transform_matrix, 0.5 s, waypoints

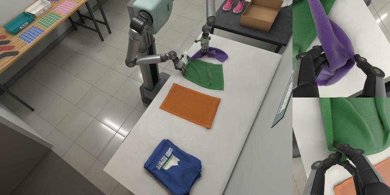R 362 -71 847, 38 20 -90, 92 0 39, 0, tips 0 -7 142, 23 -5 144, 0 11 149, -23 -7 141. L 402 247 871, -1 0 -100, -66 75 1, 66, tips 0 43 145, 23 -41 147, 0 -41 146, -23 -41 147. Base. Camera 885 -1110 2266, -40 37 -84, 82 56 -14
right matrix: -0.079 0.923 0.378 0.362 0.979 0.000 0.205 -0.071 0.189 0.386 -0.903 0.847; gripper: 0.000; thumb: 0.000 -0.007 0.142; index: 0.023 -0.005 0.144; middle: 0.000 0.011 0.149; ring: -0.023 -0.007 0.141
left matrix: -0.753 -0.658 -0.015 0.402 -0.658 0.753 0.001 0.247 0.011 0.010 -1.000 0.871; gripper: 0.066; thumb: 0.000 0.043 0.145; index: 0.023 -0.041 0.147; middle: 0.000 -0.041 0.146; ring: -0.023 -0.041 0.147
base: 0.000 0.000 0.000

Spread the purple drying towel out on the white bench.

right matrix: -0.079 0.923 0.378 0.361 0.979 0.000 0.205 -0.071 0.189 0.386 -0.903 0.847; thumb: 0.000 0.009 0.132; index: 0.023 -0.012 0.140; middle: 0.000 -0.010 0.140; ring: -0.023 -0.008 0.141
left matrix: -0.665 -0.747 0.026 0.410 -0.747 0.664 -0.024 0.255 0.000 -0.035 -0.999 0.926; thumb: 0.000 0.042 0.145; ring: -0.023 -0.042 0.146
